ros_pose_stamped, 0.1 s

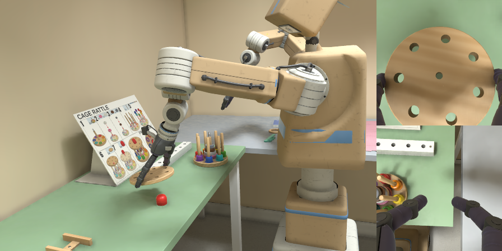R 408 -327 201, 50 1 -86, 1 -100 0, 33, tips 0 -25 146, 0 25 146. L 480 232 91, 44 -4 -90, -8 -100 0, 126, tips 0 78 143, 0 -77 144. Base. Camera -46 1106 495, 40 -89 -24, -92 -39 -7
right_pose: {position: {x: 0.4081, y: -0.3271, z: 0.2010}, orientation: {x: -0.966, y: -0.004, z: -0.260, w: 0.003}}
right_gripper: {position: 0.0326}
right_thumb: {thumb_x: 0.0000, thumb_y: -0.0246, thumb_z: 0.1458}
right_index: {index_x: 0.0000, index_y: 0.0246, index_z: 0.1463}
left_pose: {position: {x: 0.4803, y: 0.2321, z: 0.0905}, orientation: {x: 0.973, y: -0.040, z: 0.226, w: 0.009}}
left_gripper: {position: 0.1261}
left_thumb: {thumb_x: 0.0000, thumb_y: 0.0778, thumb_z: 0.1434}
left_index: {index_x: 0.0000, index_y: -0.0772, index_z: 0.1442}
base: {forward: 0.0000, left: 0.0000, turn_left: 0.000}

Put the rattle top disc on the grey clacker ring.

right_pose: {position: {x: 0.4080, y: -0.3270, z: 0.2012}, orientation: {x: -0.966, y: -0.005, z: -0.260, w: 0.003}}
right_gripper: {position: 0.0327}
right_thumb: {thumb_x: 0.0000, thumb_y: -0.0246, thumb_z: 0.1457}
right_index: {index_x: 0.0000, index_y: 0.0239, index_z: 0.1462}
left_pose: {position: {x: 0.4801, y: 0.2324, z: 0.0907}, orientation: {x: 0.973, y: -0.039, z: 0.226, w: 0.009}}
left_gripper: {position: 0.1232}
left_thumb: {thumb_x: 0.0000, thumb_y: 0.0574, thumb_z: 0.1493}
left_index: {index_x: 0.0000, index_y: -0.0451, index_z: 0.1522}
base: {forward: 0.0184, left: -0.0533, turn_left: -0.002}
